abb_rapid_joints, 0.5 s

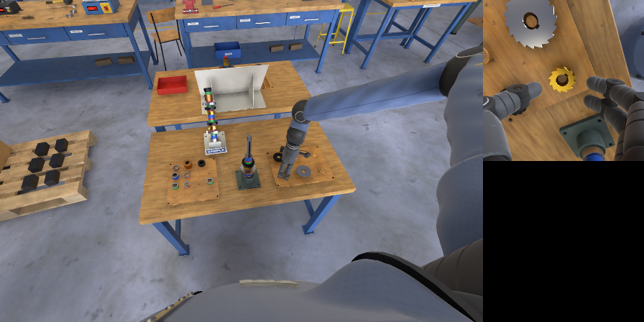R joints 85 48 -122 100 -55 -9 -8, 686 -352 68, 0 1 -100, -85 52 0, 62, tips 0 -43 169, 15 42 170, -15 42 171. Torso joints 893. Base. Head -11 52. Camera 131 -21 931, 60 -11 -79, -18 -98 0
MoveAbsJ [85.2,47.7,-122.0,99.8,-54.8,-8.9,-8.5], vmax, fine, tool0;
g_MoveTo 62.2;
Set_thumb [0.0,-42.8,169.1];
Set_index [15.2,41.9,170.3];
Set_middle [-15.2,41.9,170.8];
Set_torso [892.9];
Set_base [0.0,0.0,0.0];
Set_head [-10.6,52.3];

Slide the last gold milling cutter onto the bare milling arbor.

MoveAbsJ [81.7,46.4,-122.0,96.8,-52.1,-10.8,-9.5], vmax, fine, tool0;
g_MoveTo 58.0;
Set_thumb [0.0,-40.8,169.1];
Set_index [15.2,39.9,170.3];
Set_middle [-15.2,39.9,170.8];
